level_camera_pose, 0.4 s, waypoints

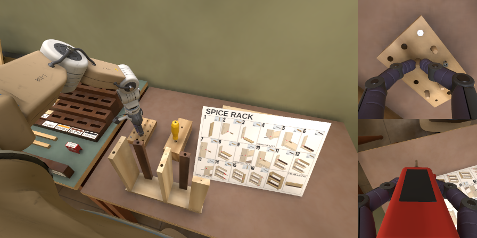R 385 324 54, 0 100 0, -86 0 52, 34, tips 0 -27 145, 0 24 146. L -188 644 497, 0 100 0, -57 -1 82, 3, tips 0 11 146, 0 -9 146. Base. Camera 696, 0 74 67, 100 0 0
R596581263500600500414500552034t500500500i500500500 L453661374500600500443499582003t500500500i500500500 B500500500

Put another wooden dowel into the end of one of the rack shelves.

R596581263500600500414500552020t500540480i500448464 L454651374500600500442500582000t500494498i500509496
